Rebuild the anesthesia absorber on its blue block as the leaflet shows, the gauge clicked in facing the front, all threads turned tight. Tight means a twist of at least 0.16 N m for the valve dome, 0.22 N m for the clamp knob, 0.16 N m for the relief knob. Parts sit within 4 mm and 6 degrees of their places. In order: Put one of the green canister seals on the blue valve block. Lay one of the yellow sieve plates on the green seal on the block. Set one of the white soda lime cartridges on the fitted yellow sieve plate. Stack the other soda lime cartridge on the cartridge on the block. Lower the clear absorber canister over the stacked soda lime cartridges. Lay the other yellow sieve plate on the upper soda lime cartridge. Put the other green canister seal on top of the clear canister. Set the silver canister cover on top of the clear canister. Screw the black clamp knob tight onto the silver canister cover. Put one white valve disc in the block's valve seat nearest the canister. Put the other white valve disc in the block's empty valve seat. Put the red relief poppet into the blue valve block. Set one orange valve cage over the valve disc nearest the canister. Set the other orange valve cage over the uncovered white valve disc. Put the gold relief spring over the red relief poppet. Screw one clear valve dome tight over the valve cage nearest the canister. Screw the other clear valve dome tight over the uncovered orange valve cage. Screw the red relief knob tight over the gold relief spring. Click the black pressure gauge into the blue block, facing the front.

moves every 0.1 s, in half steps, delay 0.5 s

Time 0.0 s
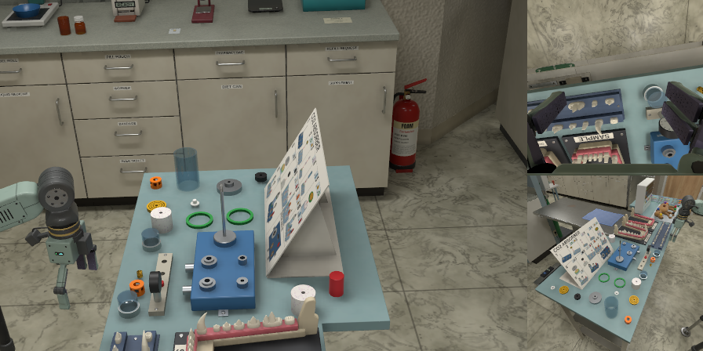C531 R392737540500600500514500599120e306701525

hold
B500501500
B501505499
B503511498
B505516497
B507521496
B508525495
B509531493
B510534493
B511538492
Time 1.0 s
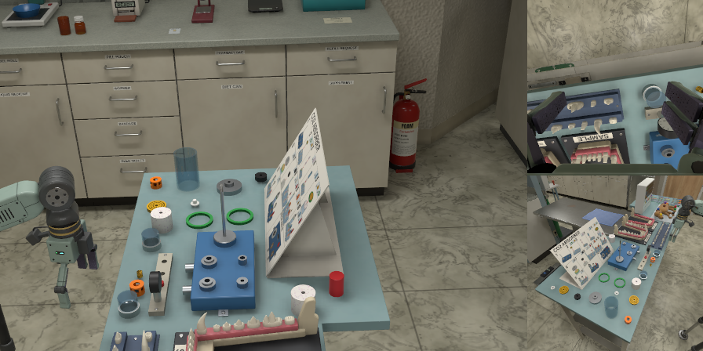C531 R392737541500600500514500599120e306701527

B512540492
B512542491
B513544491
B513545491
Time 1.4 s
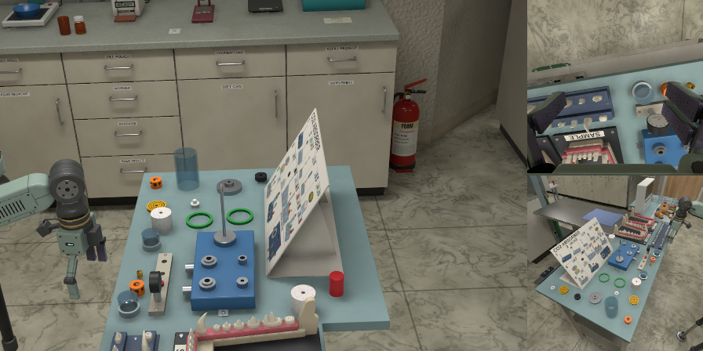C531 R396737549500600500516500599120e310701535

B514545491
B513543491
B513542491
B512541492
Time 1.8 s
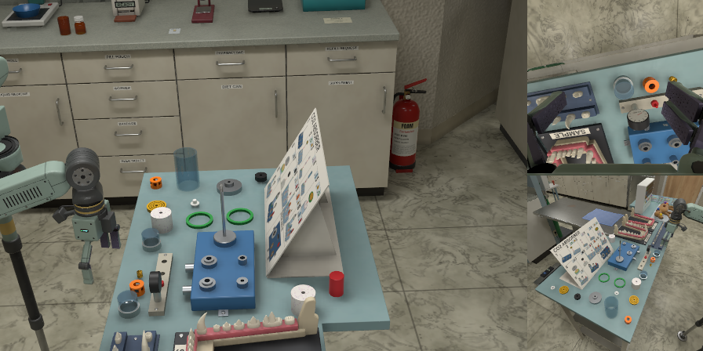C531 R401737561500600500518500598120e315701550

B512540492
B511536493
B510532493
B508527494
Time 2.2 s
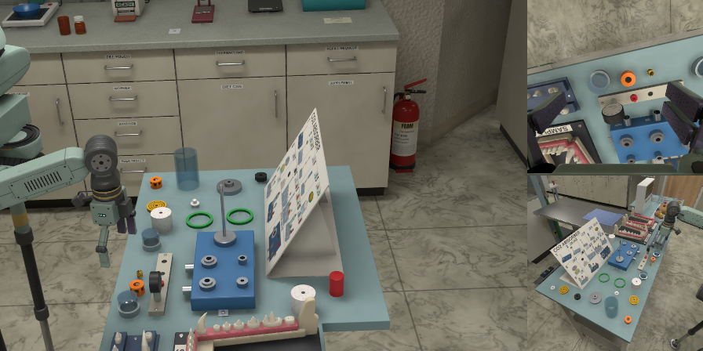C531 R408737575500600500521500598120e321701566

B507524495
B505519496
B504514497
B502508498
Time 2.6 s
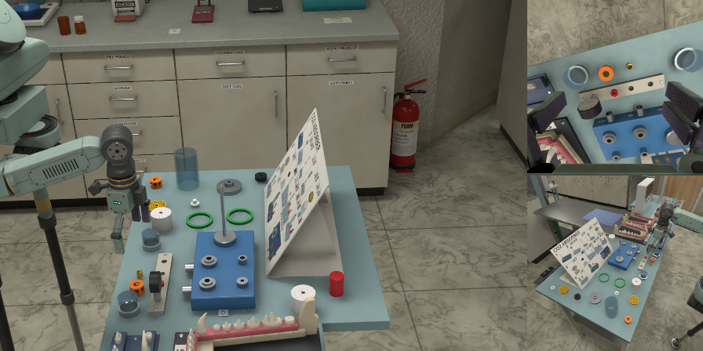C531 R414737587500600500523500597120e327701580

hold
hold
R502498501
R512492514500500497500
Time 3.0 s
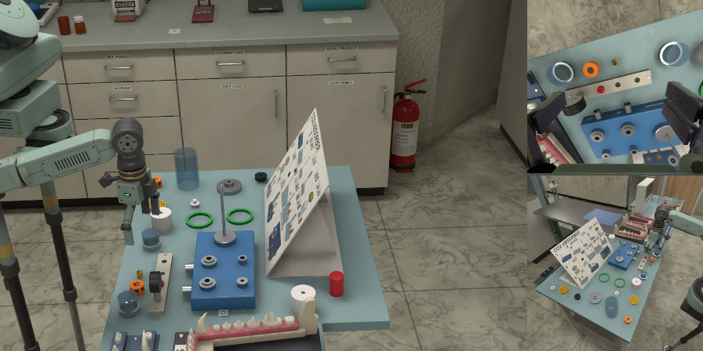C531 R418737594500600500524500597120e331701588

R524488531499502494494
R545500559498504486500
R567516584496508479489
R578530596495508474500
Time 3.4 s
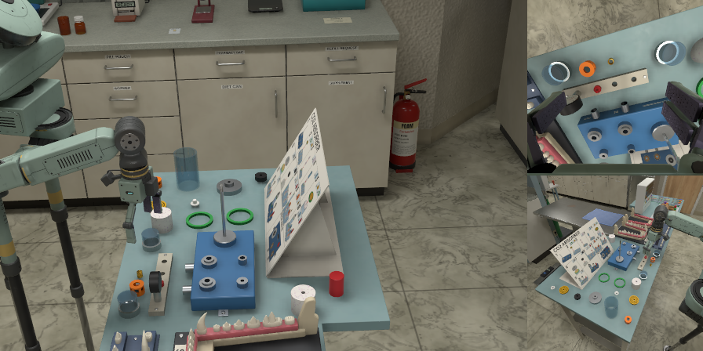C531 R418737596500600500525500597120e331701590

R581536602495508471500
R583540606495508471500
R583540606495508474491
R580540603497508475500
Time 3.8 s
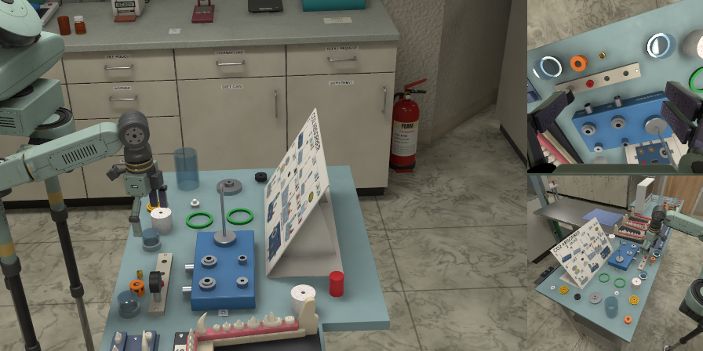C531 R423736602505600499526499597116e335700590

R580542603495508474487
R581544602491510468500
R579544598491510466500
R568542589493506472500
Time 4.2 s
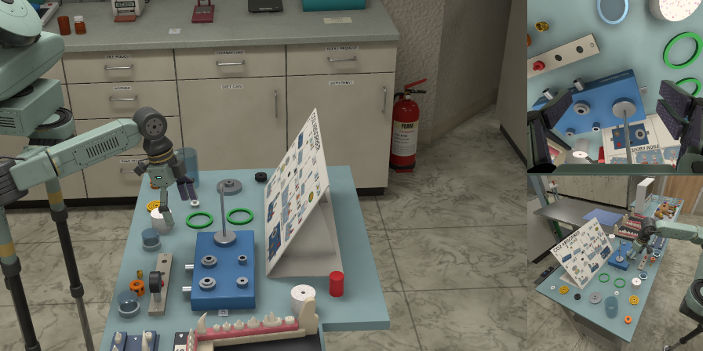C531 R440743623523597494532498595109e345701589

R554540571498502486500
R535536544500500493500
R519530522499500494500
R508518509
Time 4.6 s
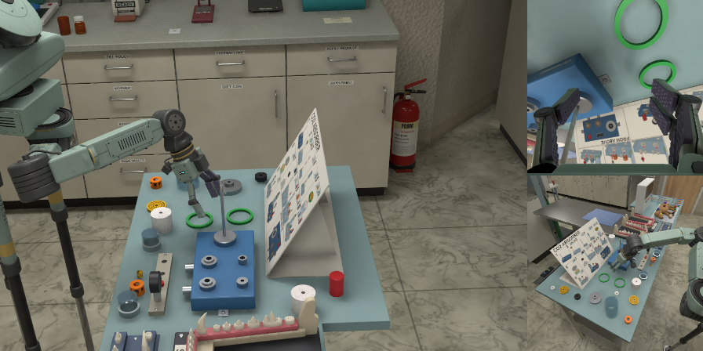C531 R456752644540591487538497593093e364698592

hold
R500502500
hold
R500502500
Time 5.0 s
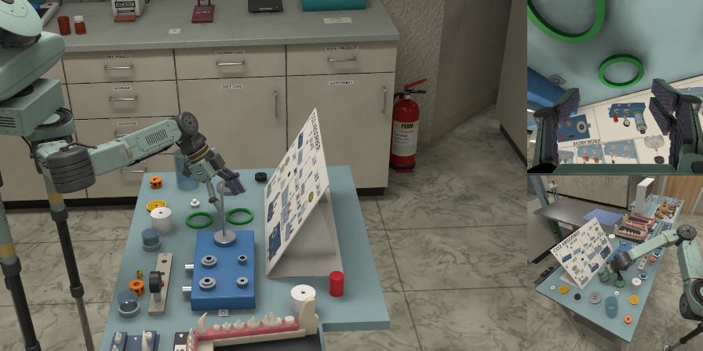C531 R468760659550585483540494591093e382698598

R506510499
R512520497
R515524496
R515522494
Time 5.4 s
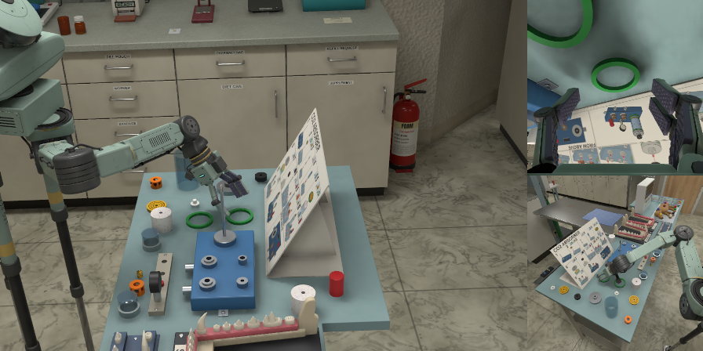C531 R469762660552584483540494591093e384699598

R512518497
R510516497
R506510499
hold
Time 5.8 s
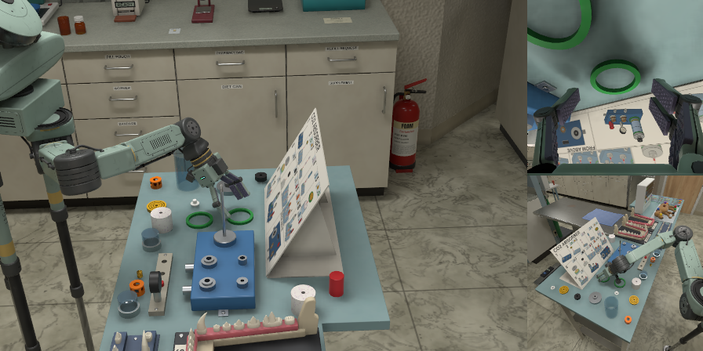C531 R470764660552584483540494591093e385700598

R500500500500502500500
R500500500500502500471
hold
hold
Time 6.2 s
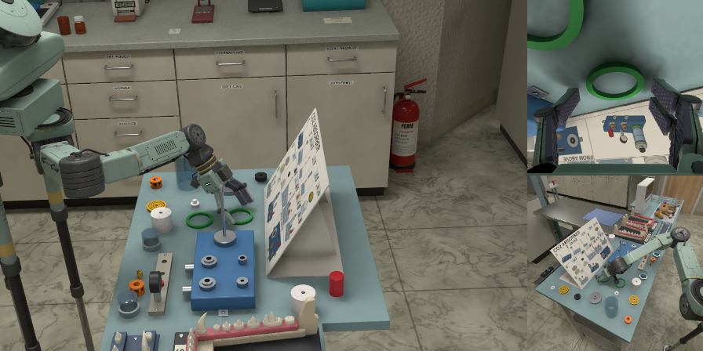C531 R473769659552584483540494591093e387703599

hold
hold
hold
hold
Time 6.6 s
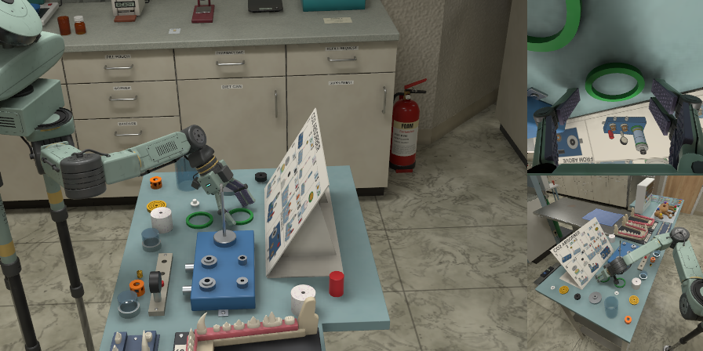C531 R473769659552584482541494591093e387703599

hold
hold
hold
hold
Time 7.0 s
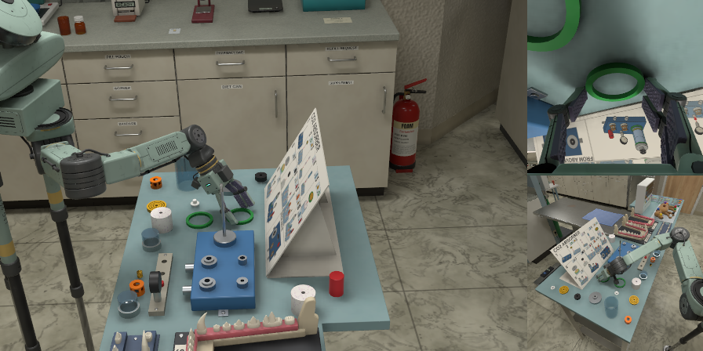C531 R473769659552584482541494591075e387703599

hold
R500484497
R500460493
R498434479
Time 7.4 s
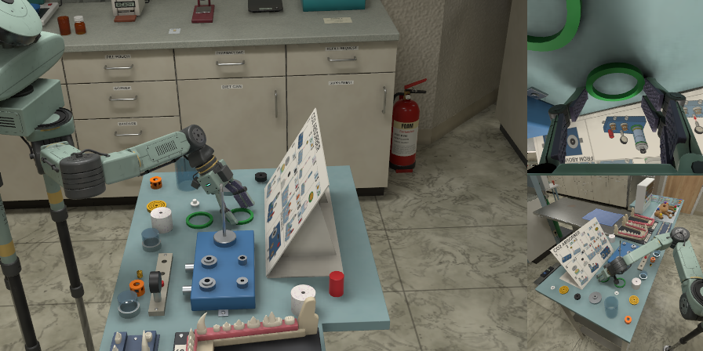C531 R473769659552584483541494591073e387703599

R497416470
R497440478e474480495
R499476492e491500496
Re501504498
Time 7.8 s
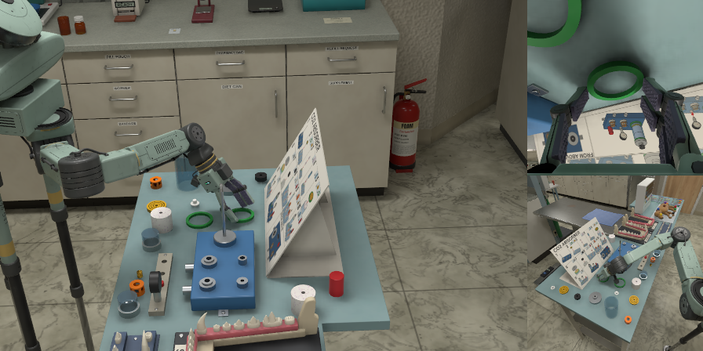C531 R473766659552584483541493591063e386702599

hold
R500500500
R499500502500500500506
R498496506
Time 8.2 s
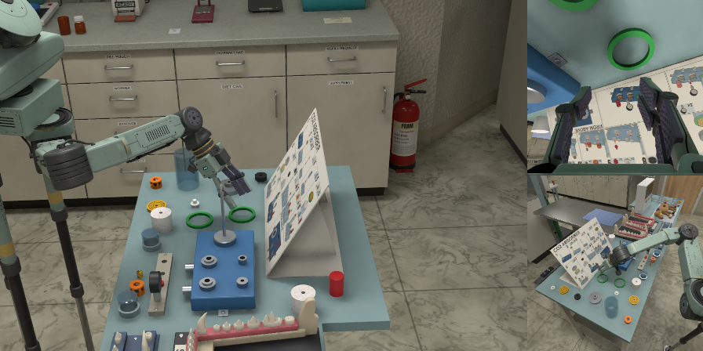C531 R472753654552584482541494591064e380696598

R496500515500500500519
R495514524
R494526528500500500516
R495530526
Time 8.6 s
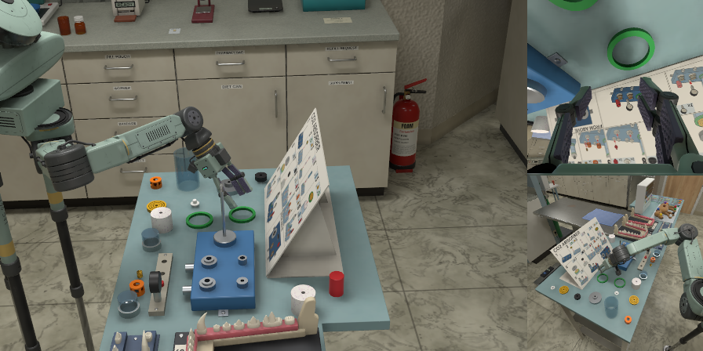C531 R472753654552584482541494591064e381697598

R495530524
R495532516500498500500
R497528510
R498516506
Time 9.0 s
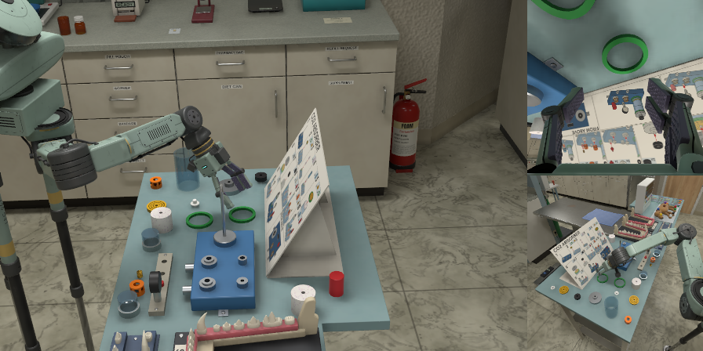C531 R471755658552584482541494591085e382696599

hold
hold
hold
R507510498
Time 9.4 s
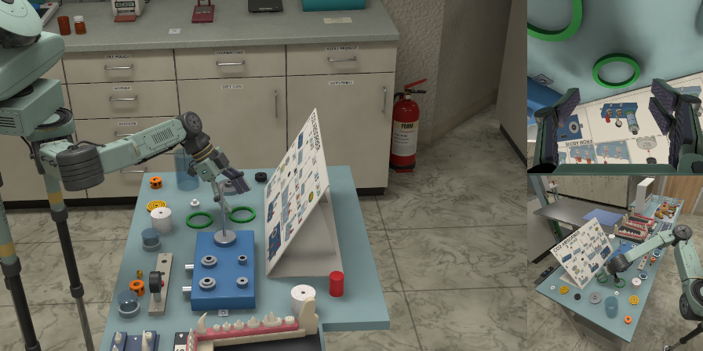C531 R471761662552584483540494591092e386698600

R514520495
R516524495
R514522495500502500500
R511518496
R511516496
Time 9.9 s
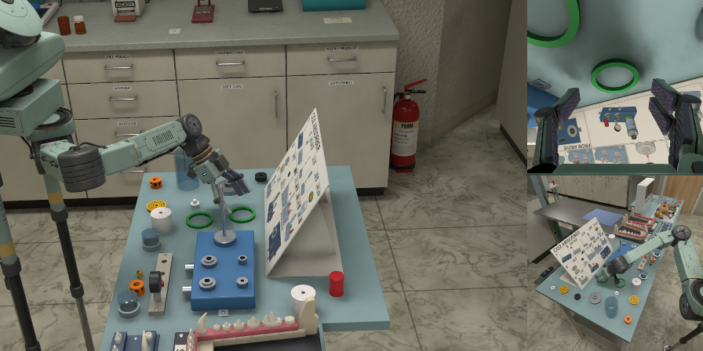C531 R470763662552584483540494591092e387699600

hold
hold
hold
R500502500500500500472
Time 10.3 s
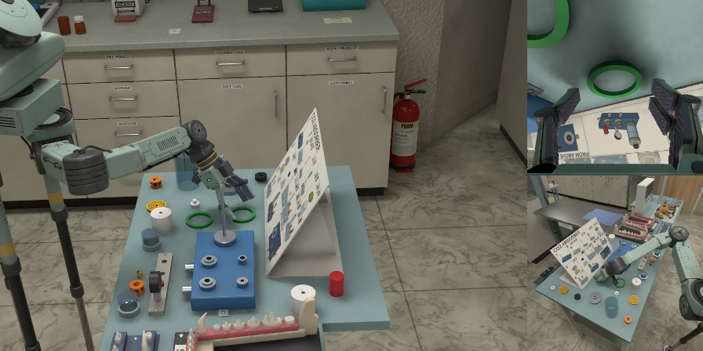C531 R473767661552584482541494591092e389701600

R500502500
hold
hold
hold
hold
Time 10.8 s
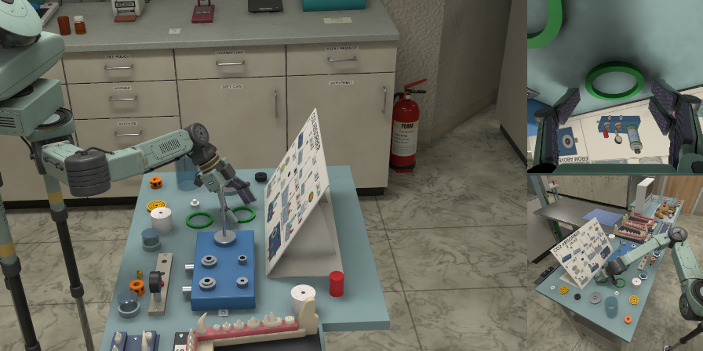C531 R475769661552584482541494591092e390702600

hold
hold
hold
hold
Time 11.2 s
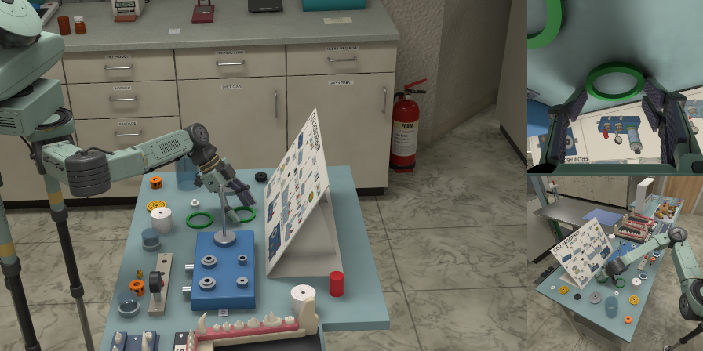C531 R475769661552584482541494591074e390702600

hold
hold
R500482497
R498458493
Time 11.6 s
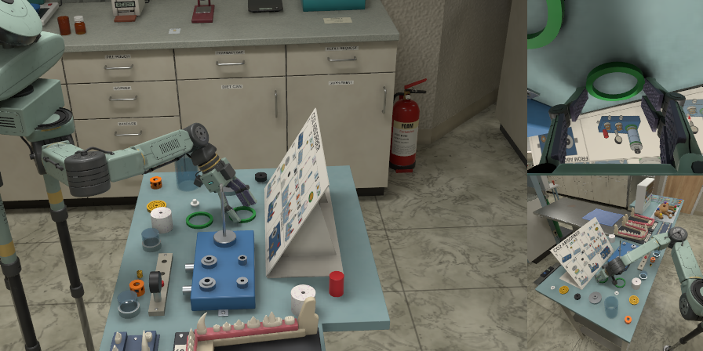C531 R475769661552584482541494591073e390702600

R491432478
R487416470e456470489
R489438474e467484490
R497476490
hold
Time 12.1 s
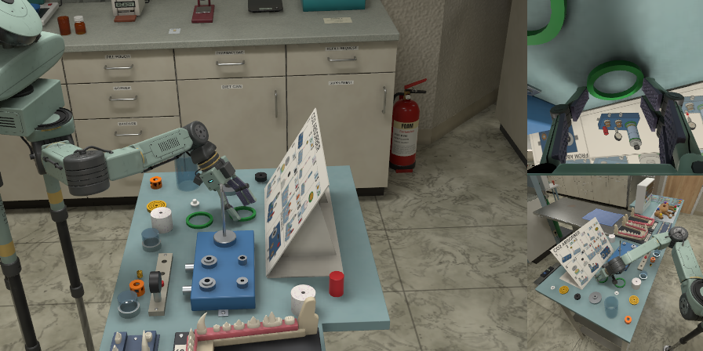C531 R474766661552584483541494591063e389702600

hold
hold
R499498504500500500506
R499500512500500500519
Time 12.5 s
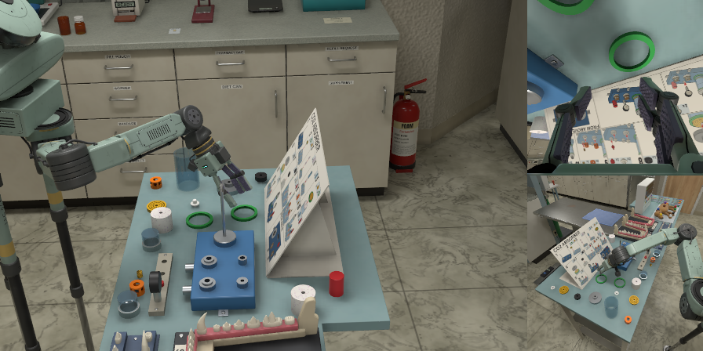C531 R472753656552584483541494591064e382696598

R500512520502500501500
R501526526502500501525
R501534526
R499532522502500501500
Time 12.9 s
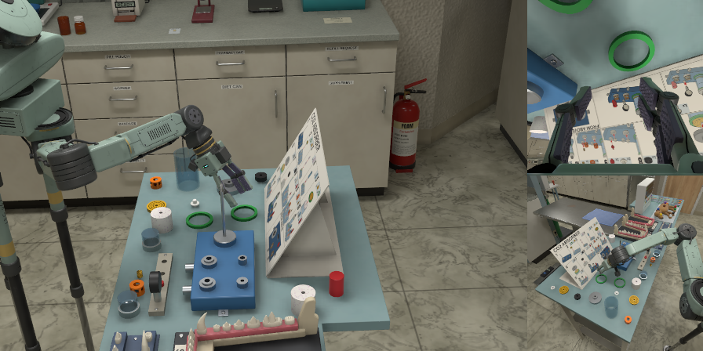C531 R472753656552584482541494591064e382696599

R500532517
R500530513
R500520507
hold
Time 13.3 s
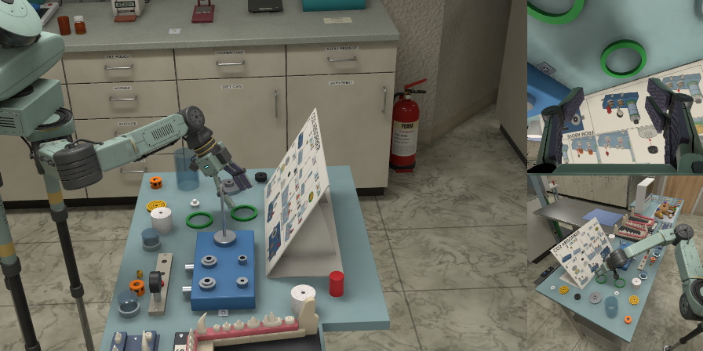C531 R472756661551584483541494591088e385697600

hold
hold
R510514497
R518528493501498498500
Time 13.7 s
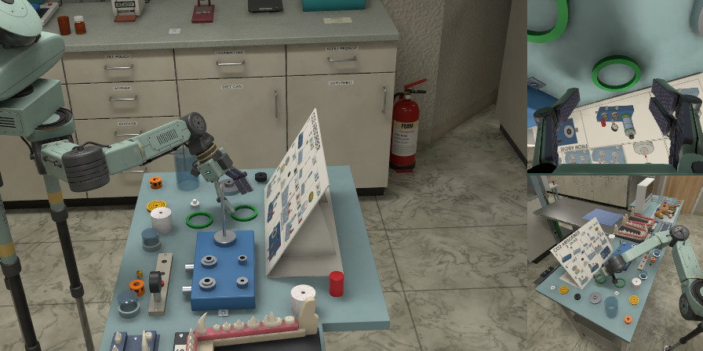C531 R472763664550585483541493591093e389699601

R520532493
R516526495
R508516499
hold
hold
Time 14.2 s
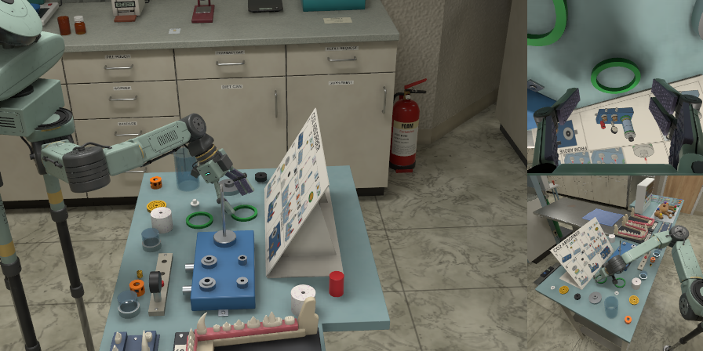C531 R473764664551585484541493591093e390700601

R500498500500500500478
hold
hold
hold
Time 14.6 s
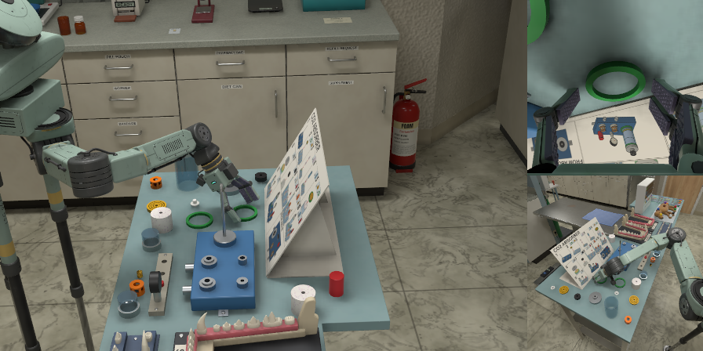C531 R476769663551584484540493591093e391703601

hold
hold
hold
R500502500500500500497
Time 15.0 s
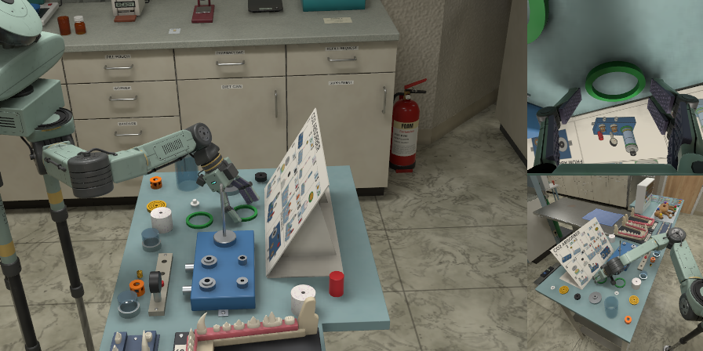C531 R476769663551584484540492591086e391703601

hold
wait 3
R500482497
R498458493
R491426478
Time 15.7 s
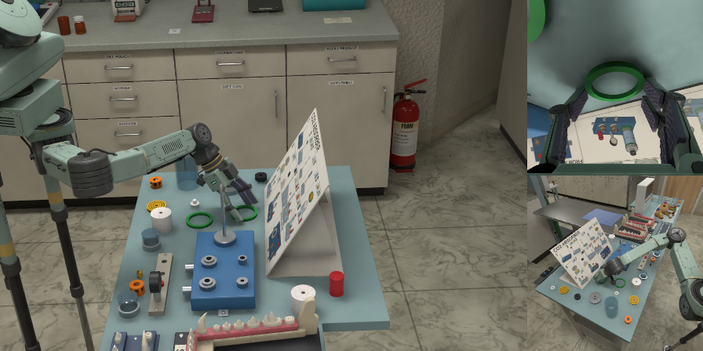C531 R476769663551584485540492591073e391703601

R482408464e450464487
R479394452e442476481
R477390445e445500476
R475390441e446500479
R474390438e445486486
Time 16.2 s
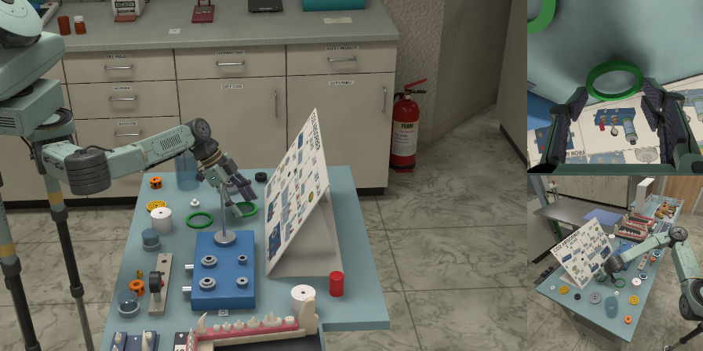C531 R476764662551584485540492591072e390701601

R475394436e448476493
R476394429e449478494
R480404420
R486420409
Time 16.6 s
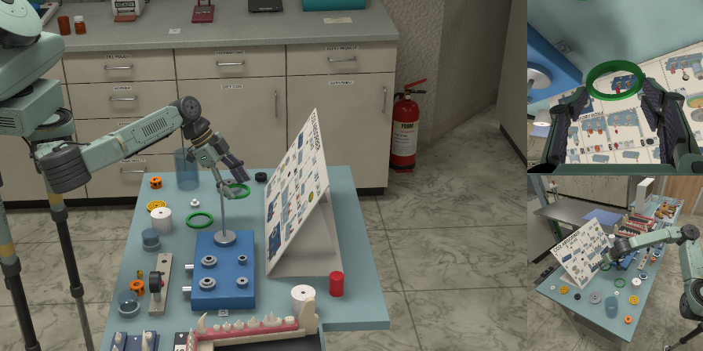C531 R471741652551584485540492591072e379697597

R494456398
R504498402
R505544434
R502576474
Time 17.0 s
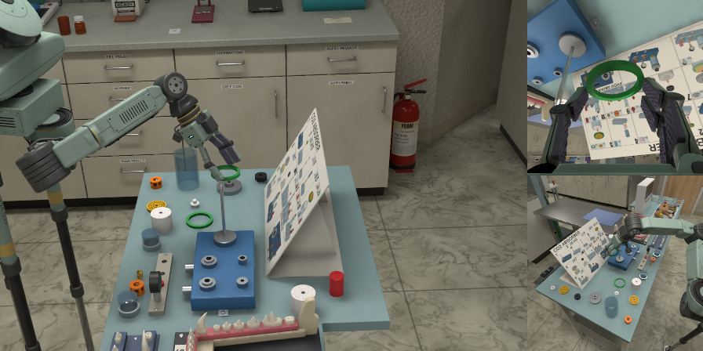C531 R466720638551584485540492591072e367694594

R501592498
R500590503
R499590502e484528491
R499590502
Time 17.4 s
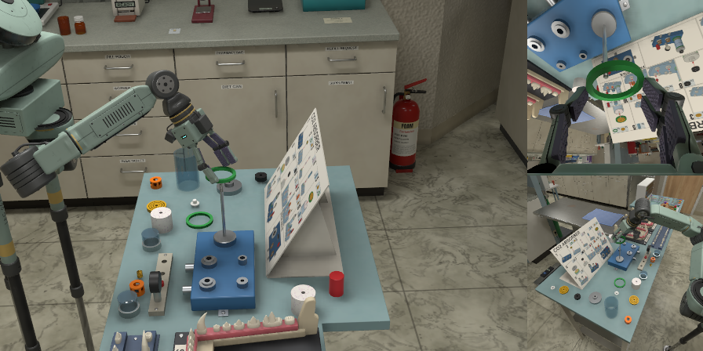C531 R465713618551585485540492591072e359695592

R500586500
R500578500
R500560500
R499542502
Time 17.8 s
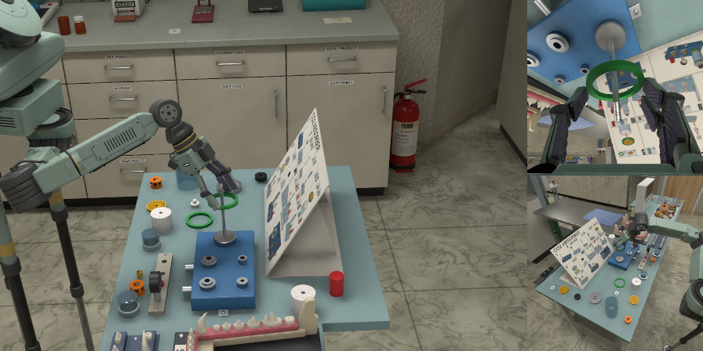C531 R465731617551584484540492591072e356704589

R500520500
hold
hold
hold
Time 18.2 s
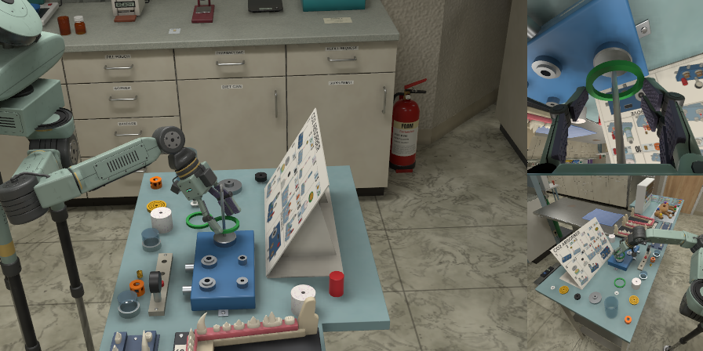C531 R465749617551584484540493591072e354710587

R498502499503500500500
R497506498507500498500
R496508495510500497500
R497510498
R500510500503500500500
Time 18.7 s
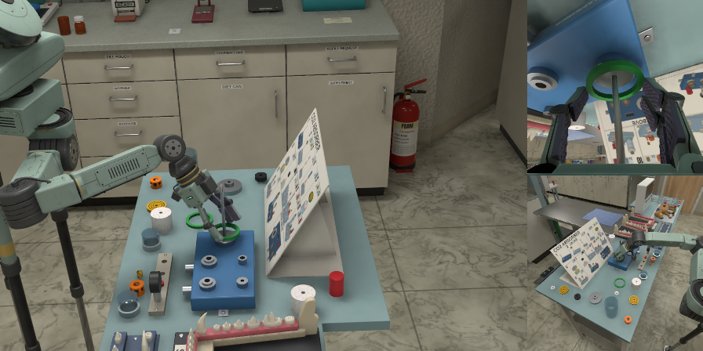C531 R465752617551584484540492591072e354713587

R502512501
R500512500
R500512500
R500512500
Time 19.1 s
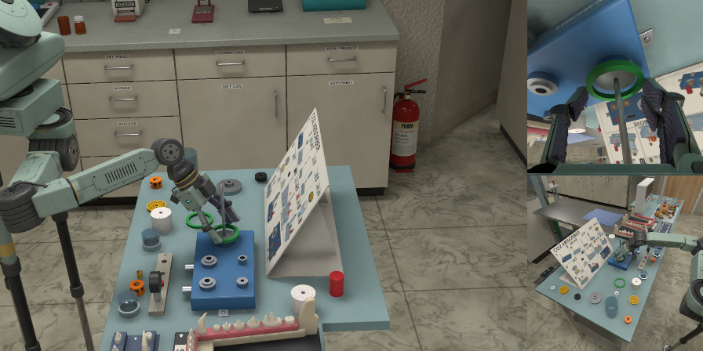C531 R465754616552584488540488591072e352715586

R500512500
R500510500
hold
hold
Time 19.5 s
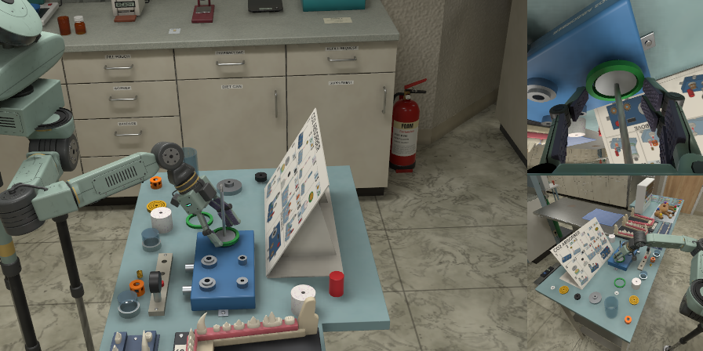C531 R465756616552584489540487591072e351717586

R500500500500500500512
hold
hold
hold
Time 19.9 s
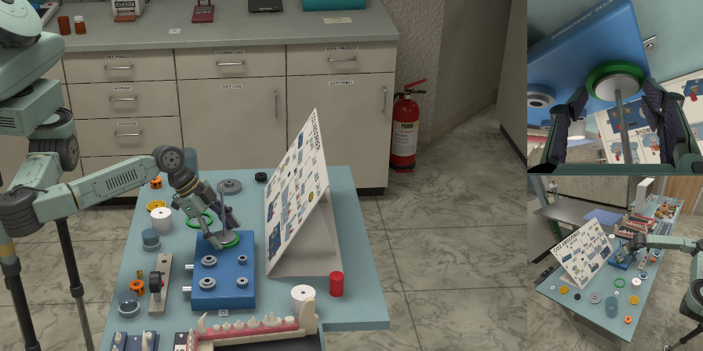C531 R465758616552584489540487591072e351718586

hold
R493490502
R482472504
R471454505
